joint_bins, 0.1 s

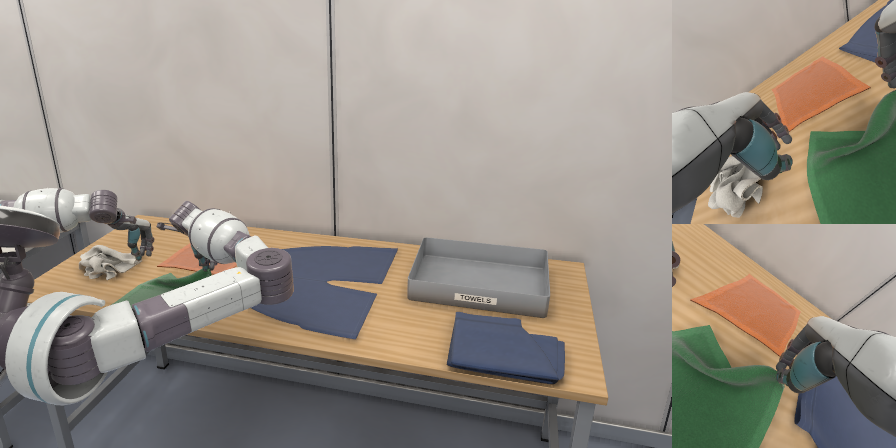R joints 132 43 -89 106 61 -77 65, 823 -108 891, -1 0 -100, 100 2 -1, 0, tips 23 53 152, 30 70 155, 6 63 153. L joints -42 134 86 110 63 -75 69, 807 133 912, 2 -1 -100, -100 -2 -2, 18, tips 19 -38 152, 32 -77 156, 5 -77 155. Torso joints 251. Base. Camera -722 -1092 1799, 87 29 -40, 31 -95 -2

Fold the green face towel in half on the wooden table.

127 127 128 125 127 129 127 0 128 128 128 128 128 128 128 128 128 127 129 127 126 127 129 128 50 128 129 128 127 127 128 129 127 128 128 128 128 128
